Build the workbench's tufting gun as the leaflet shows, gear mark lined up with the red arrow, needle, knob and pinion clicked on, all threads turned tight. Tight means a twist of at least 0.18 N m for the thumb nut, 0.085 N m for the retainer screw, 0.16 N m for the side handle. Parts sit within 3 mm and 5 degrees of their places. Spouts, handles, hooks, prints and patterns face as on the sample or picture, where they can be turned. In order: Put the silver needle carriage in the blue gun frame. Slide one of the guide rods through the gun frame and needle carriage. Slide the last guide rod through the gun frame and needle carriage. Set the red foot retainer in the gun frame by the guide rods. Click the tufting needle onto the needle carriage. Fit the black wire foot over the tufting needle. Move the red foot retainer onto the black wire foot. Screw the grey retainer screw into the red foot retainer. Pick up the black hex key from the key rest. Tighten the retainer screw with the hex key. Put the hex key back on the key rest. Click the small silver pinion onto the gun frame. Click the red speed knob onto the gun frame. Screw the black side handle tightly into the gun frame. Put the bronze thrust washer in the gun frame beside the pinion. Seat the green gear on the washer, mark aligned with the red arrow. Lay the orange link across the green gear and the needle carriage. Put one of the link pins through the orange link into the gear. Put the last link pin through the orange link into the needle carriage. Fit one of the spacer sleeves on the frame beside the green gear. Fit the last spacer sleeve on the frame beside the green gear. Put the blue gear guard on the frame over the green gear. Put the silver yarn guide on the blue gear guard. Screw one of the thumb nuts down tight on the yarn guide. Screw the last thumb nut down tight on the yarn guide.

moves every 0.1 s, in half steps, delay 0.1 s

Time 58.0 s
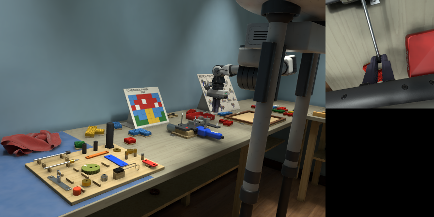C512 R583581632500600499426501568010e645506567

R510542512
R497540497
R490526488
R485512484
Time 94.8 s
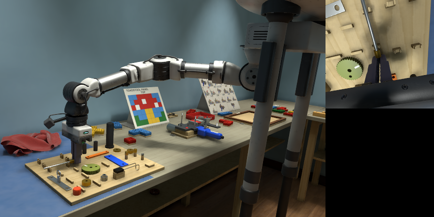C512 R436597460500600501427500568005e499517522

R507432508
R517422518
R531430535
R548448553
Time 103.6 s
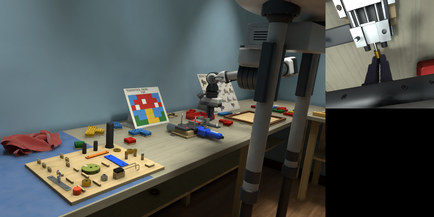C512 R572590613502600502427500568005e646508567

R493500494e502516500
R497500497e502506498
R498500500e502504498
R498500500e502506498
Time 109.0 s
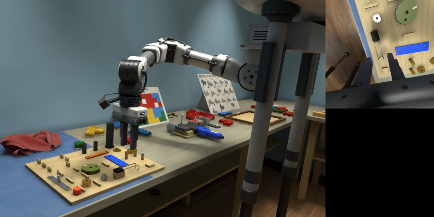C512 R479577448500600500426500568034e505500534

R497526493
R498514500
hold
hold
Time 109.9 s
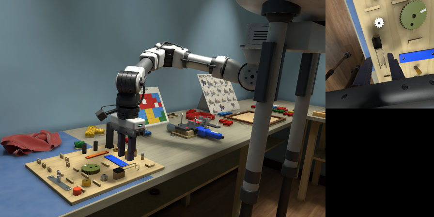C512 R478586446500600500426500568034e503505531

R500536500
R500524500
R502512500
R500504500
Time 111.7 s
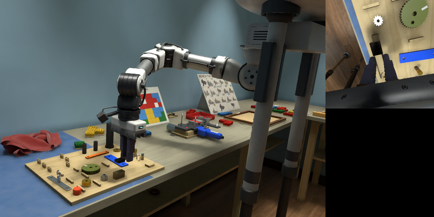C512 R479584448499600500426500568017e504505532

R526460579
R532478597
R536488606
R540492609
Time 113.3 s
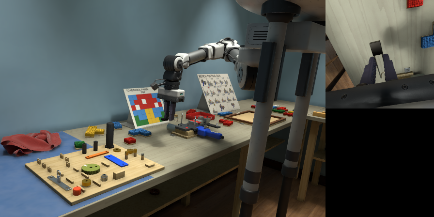C512 R513571530499600500426500568017e579492585

R556492598
R556492598
R558490599
R558490599
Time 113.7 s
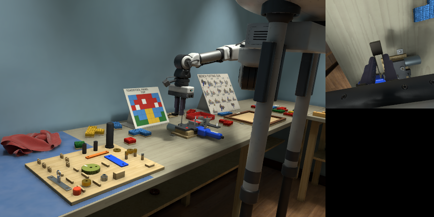C512 R525569550500600500426500568017e605493584

R561492597
R563492596
R565492596
R566492594
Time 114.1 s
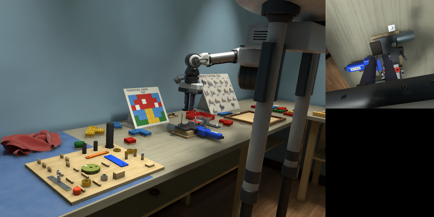C512 R538568570500600500426500568017e626494577

R566492594
R566490592
R568490591
R569494589
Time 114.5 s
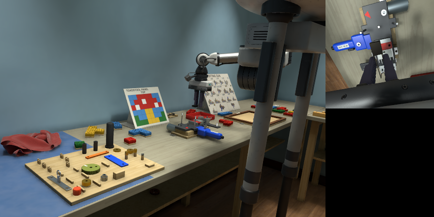C512 R552566589500600500426500568017e639496570

R565500586
R554518573
R540538554
R523554534
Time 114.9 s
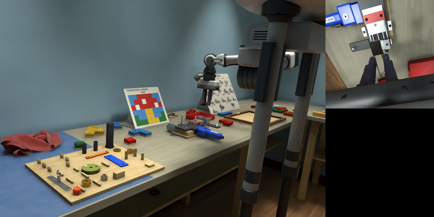C512 R565568605500600500426500568017e645498565

R513560517
R505548507
R500530500
R498514500
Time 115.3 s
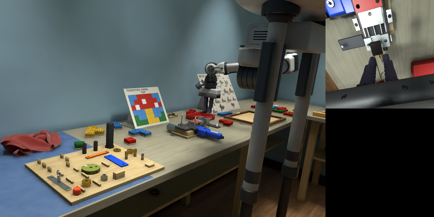C512 R567578608500600500426500568017e646504566

hold
R500500500
hold
R500500500
R500510500
R500522500
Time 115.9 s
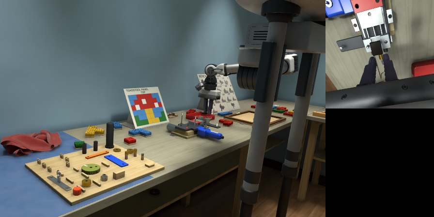C512 R567579608500600500426500568017e646505566

R500526500e502522502
R500522500
R500518500
R500514500
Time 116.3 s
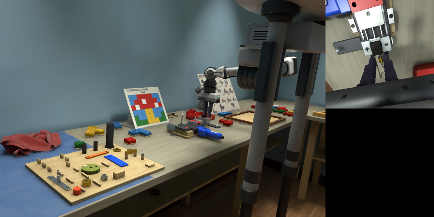C512 R567584608500600500426500568017e646508567

hold
R500502500
R500500500
hold
R500500500500500500510
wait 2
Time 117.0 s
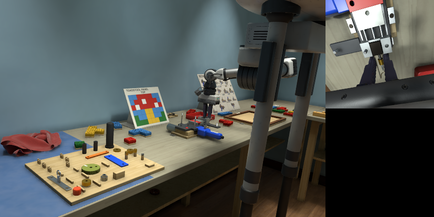C512 R567586608500600500426500568017e646509567

hold
hold
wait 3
R500484500
R500464498
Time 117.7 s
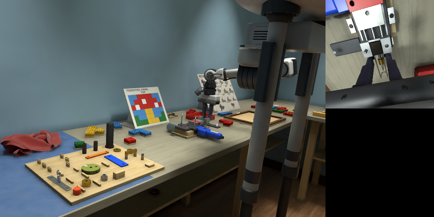C512 R567586608500600500426500568027e646509567

R495440495
R488430487500500500540
R477436475500500500540
R467452462500500500540
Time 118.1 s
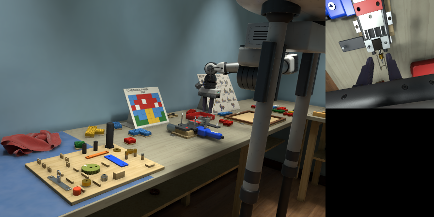C512 R566575607500600501426500568027e646503566

R452472447500500500540
R442488436498500500537
R444502439
R452512449
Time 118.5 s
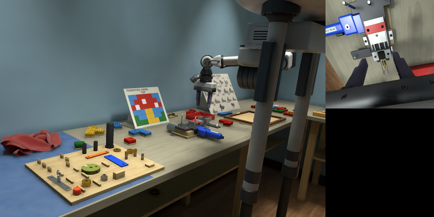C512 R557568597500600501426500568062e642499568

R467524462
R478534477
R492532490
R497524497
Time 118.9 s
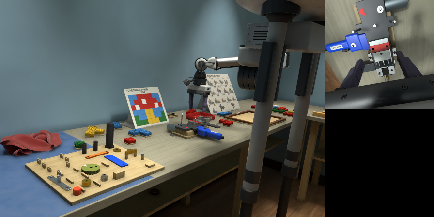C512 R549573589500600500426500568071e637500572

R500512500
hold
R500500500
hold
R500504500
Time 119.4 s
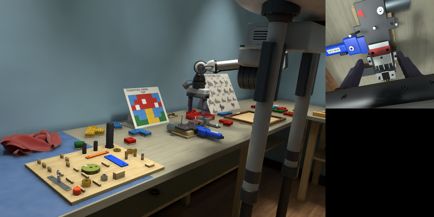C512 R549576588500600500426500568071e637501572

R500518500
R498536500
R498546500502500500500
R500544502
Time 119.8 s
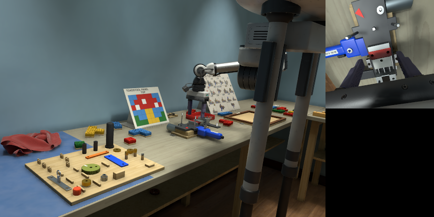C512 R549581588500600500426500568071e636503573

R500534500
R500524500
R500512500
hold
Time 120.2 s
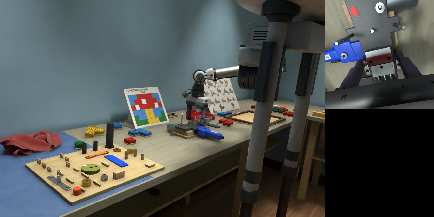C512 R549587588500600501426500568071e636507574

hold
R500500500500500500460
R500500500500500500460
R500500500500500500460
R500500500500500500460
R500500500500500500460
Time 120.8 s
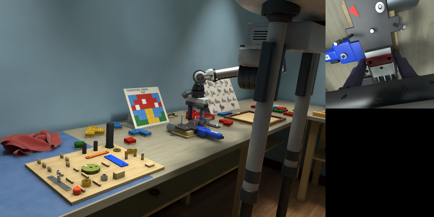C512 R549587588500600501426500568056e636507574

R500500500500500500490
R500500500500500500490
R500500500500500500490
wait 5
R500480500
R502458500
R508438508
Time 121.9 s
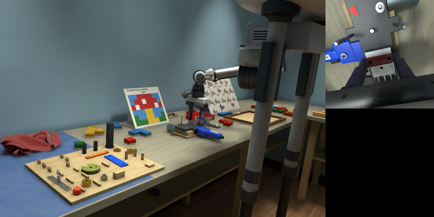C512 R549586588500600501426500568055e636506574

R517430518
R531438535
R545454549
R548478553
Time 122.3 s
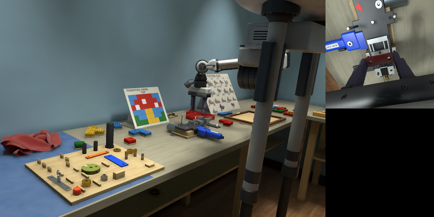C512 R552573592500600501426499568055e639500570

R545498549
R531522535
R520538523
R508538510
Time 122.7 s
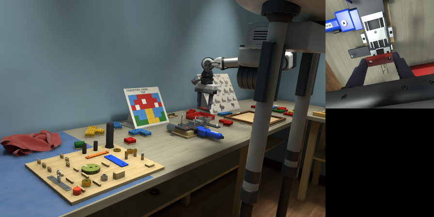C512 R561572602500600500426500568055e644500567

R503526503
R500512500
hold
hold
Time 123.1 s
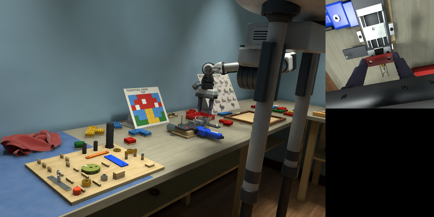C512 R562578603500600501426500568055e644503567

hold
R500508500
R500516502
R500522502
R500520500e497516503
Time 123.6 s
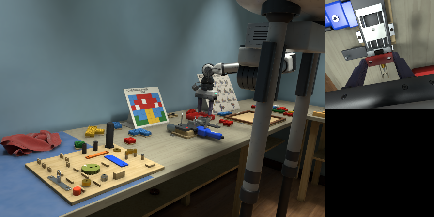C512 R562579603500600501426500568055e644504567

R500516500e497518503
R500514500e500512502
hold
hold
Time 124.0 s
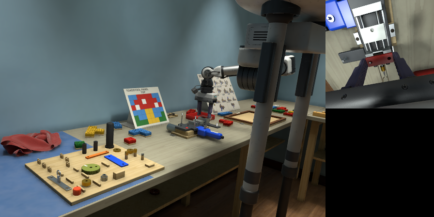C512 R562583603500600501426500568055e644507568

hold
R500500500500500500510
R500500500500500500509
hold
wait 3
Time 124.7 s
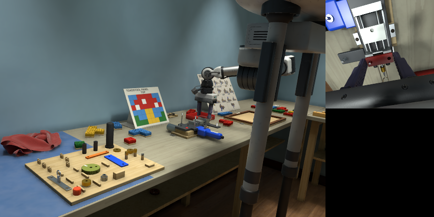C512 R562583603500600501426500568064e644507568

hold
hold
R500480500
R498456498
R494432490
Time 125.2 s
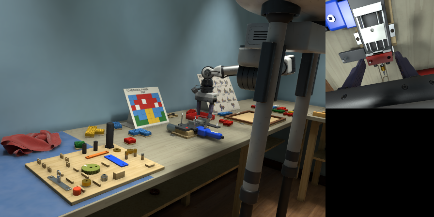C512 R562581603500600501426500568064e644506568

R486426481500500500461
R472440461498498500500
R457462442
R443486422500496500500
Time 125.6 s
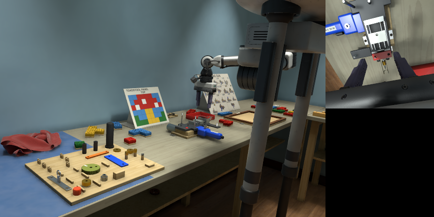C512 R558568597500600500426500567052e643499567

R438500411500496500500
R433508404500496500500
R433508406500496500500
R435508404500496500500
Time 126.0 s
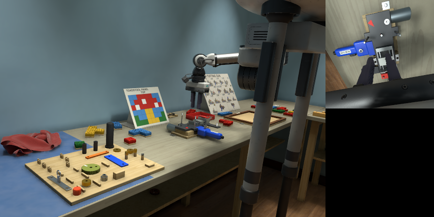C512 R545568579500600501424500565025e636496572

R437508404498496500500
R437508402498496500500
R437508402500496502500
R440508401500496502500
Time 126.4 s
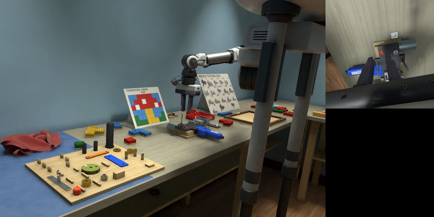C512 R531569560501600501422500563025e620494579

R442508401500496500500e388502527
R442508399498496500500
R442508399498494502500
R442508397
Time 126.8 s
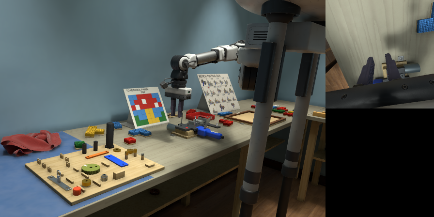C512 R519571539500600500421500561025e598494585

R444508398500496500500
R446508398500496500500
R447508396500496500500
R447506396500496502500
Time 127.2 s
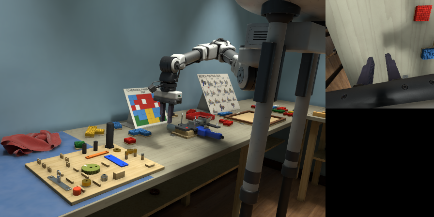C512 R508573518500600500419500558025e570494584

R449508395500496502500
R451508395500496502500
R451508395500496500500
R456508402498496500500
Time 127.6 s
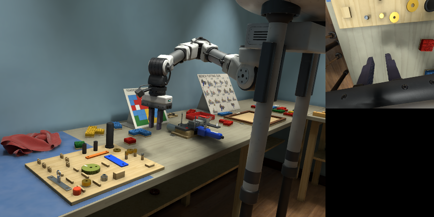C512 R497574497500600501417499556025e544494575

R461512414498496500500e419520441
R473524437e440524454
R482536459500498502500e460524469
R492536482e479522485
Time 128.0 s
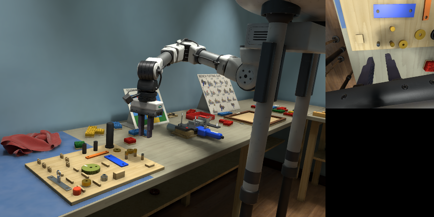C512 R490578481500600500416500554025e526498563

R495528493
hold
R500506500
hold
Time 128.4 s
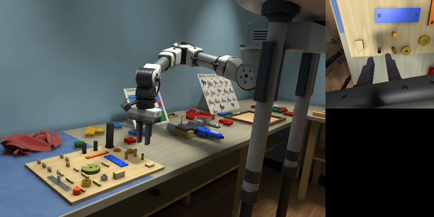C512 R489583479500600500416500554025e523501560

hold
R500518500
R502536500
R502546500
R500542498
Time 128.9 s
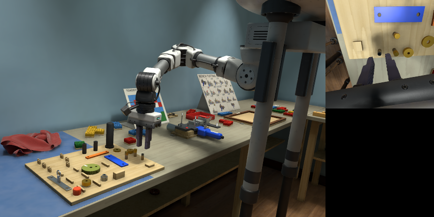C512 R489588479500600500416500554025e522503560

R500534500
R500524500
R500512500
hold
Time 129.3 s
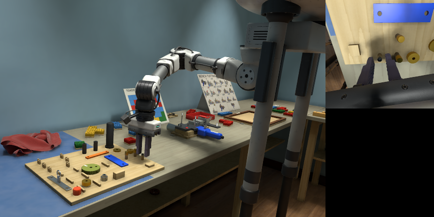C512 R490594479500600500416500554025e521507560

hold
R500500500500500500475
hold
hold
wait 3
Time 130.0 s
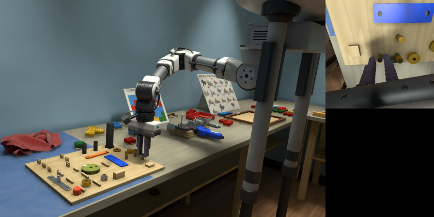C512 R490594479500600500416500554011e521507560

R500500500
hold
hold
R500480500
R500456502
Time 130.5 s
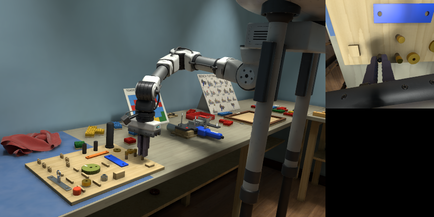C512 R489594479500600500416500554009e521507560

R503430507500498500500
R507420514
R518426532500494500500
R525444555500490500500
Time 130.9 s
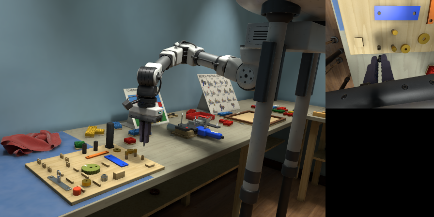C512 R490580481499600500415500553008e524500562

R536464577500484498500
R543480593500482498500
R548490600500482498500
R549492603500480500500
